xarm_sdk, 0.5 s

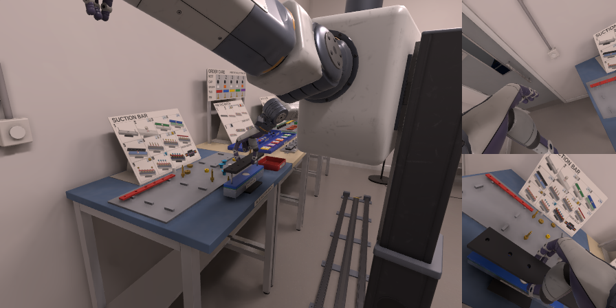R 438 -129 962, -1 1 -100, 98 19 -1, 44, tips 15 17 124, 24 76 125, 6 76 125, -10 42 56, -22 42 51. L 354 353 1378, 0 0 -100, -88 -48 0, 96, tips 15 12 123, 21 -106 124, 4 -106 125, -13 -107 122, -28 -104 102. Base. Camera -115 624 1257, 62 -74 -28, -77 -64 1
right.set_servo_cartesian([438.3, -128.8, 961.6, -179.7, -0.9, 100.8])
right.set_gripper_position(389)
right.move_thumb(14.8, 17.2, 124.2)
right.move_index(23.6, 76.0, 125.5)
right.move_middle(6.0, 76.3, 124.9)
right.move_ring(-10.0, 42.4, 56.1)
right.move_little(-21.8, 41.6, 51.3)
left.set_servo_cartesian([353.5, 352.8, 1378.0, -180.0, -0.1, -61.4])
left.set_gripper_position(850)
left.move_thumb(15.0, 12.0, 123.1)
left.move_index(21.1, -105.7, 124.2)
left.move_middle(4.0, -106.2, 125.3)
left.move_ring(-12.5, -106.9, 121.5)
left.move_little(-28.1, -104.4, 102.2)
base.move(0.0, 0.0, 0.0)

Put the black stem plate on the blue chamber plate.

right.set_servo_cartesian([437.6, -128.4, 950.9, -179.7, -0.9, 100.8])
right.set_gripper_position(261)
right.move_thumb(18.0, 47.7, 115.8)
right.move_index(22.2, 59.1, 122.1)
right.move_middle(5.5, 61.4, 120.1)
right.move_ring(-10.5, 41.9, 56.5)
right.move_little(-21.2, 40.8, 52.0)
left.set_servo_cartesian([353.4, 353.1, 1377.9, -180.0, -0.2, -61.4])
